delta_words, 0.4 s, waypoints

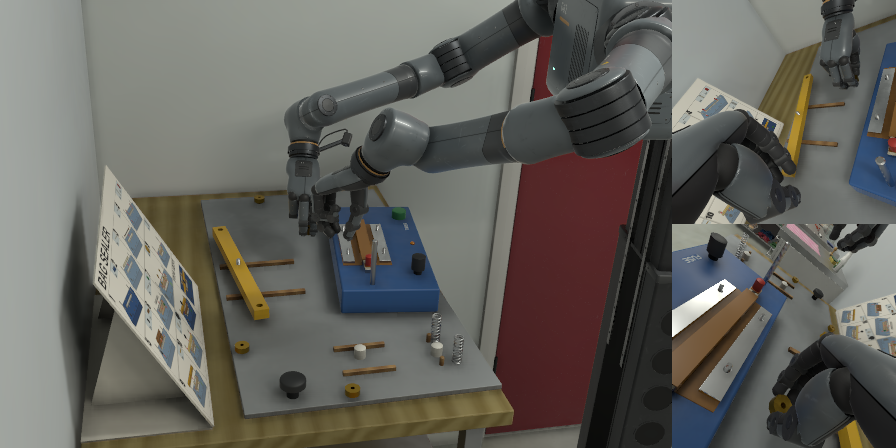R -30 761 1556, -1 100 0, 0 0 -100, 16, tips 16 30 123, 25 63 124, 6 64 125, -13 41 57. L 29 632 1282, 1 100 0, 84 -1 -55, 12, tips 16 -33 124, 25 -61 125, 6 -61 124, -13 -40 67. Base. Camera 840, 1 44 90, 100 -3 0

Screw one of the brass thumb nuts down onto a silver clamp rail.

R right 57 up 36 away 2 ccw 29 tipright 1 close 15t502512496i499494498m500493497r500500499 L right 0 open 1t500500500i500500500m500500500r500500499
